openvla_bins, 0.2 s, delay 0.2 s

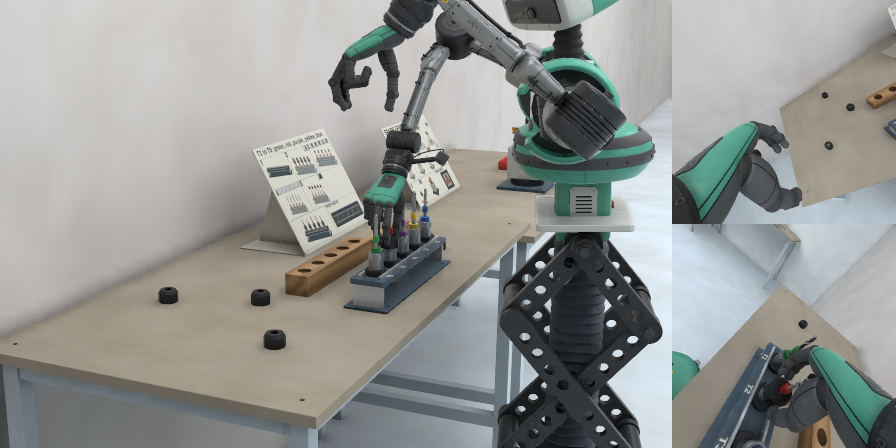R 118 27 2129, 0 97 25, -46 22 -86, 48, tips 15 15 125, 24 78 126, 6 78 125, -10 40 66, -21 39 59. L 53 -206 1631, 0 97 24, 96 7 -28, 60, tips 15 -9 124, 24 -84 125, 7 -84 125, -10 -41 66, -22 -39 60. Base. Camera 1473, 0 -97 -24

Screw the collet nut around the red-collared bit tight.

128 128 128 128 109 122 127 128 128 128 128 128 128 128 128 128 128 128 128 128 128 128 128 128 128 128 128 128 159 128 128 128 128 128 128 128 128 128 128 128 128 128 128 128 128 128 128
